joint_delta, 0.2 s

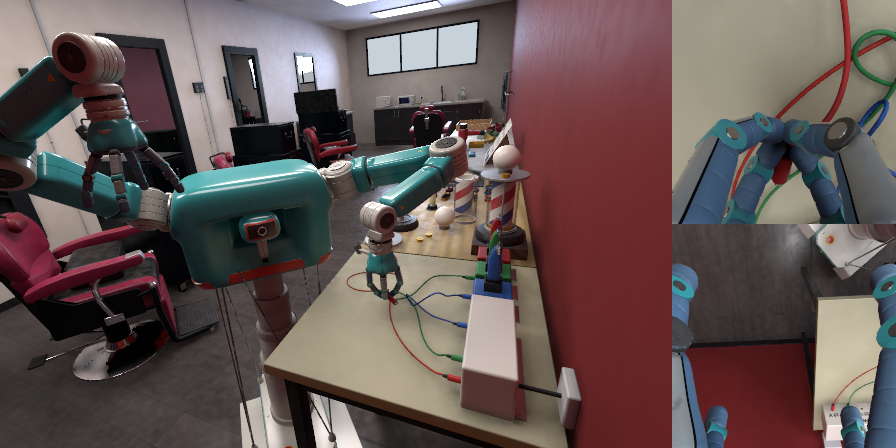R joints 124 63 -70 92 129 -115 -24, 365 -205 438, 0 0 -100, 0 100 0, 126, tips 0 -73 123, 72 0 123, 0 72 123, -72 0 123. L joints 85 79 -90 138 85 -72 53, 325 278 67, 4 2 -100, -92 40 -3, 1, tips 0 7 121, 7 0 122, 0 -8 122, -15 0 122. Torso joints 401. Base. Camera 1017 -28 574, -90 25 -37, 30 95 -9

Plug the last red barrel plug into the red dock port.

L476601497493507512448499t500498499i496500498m500505497r505500498 B500500500
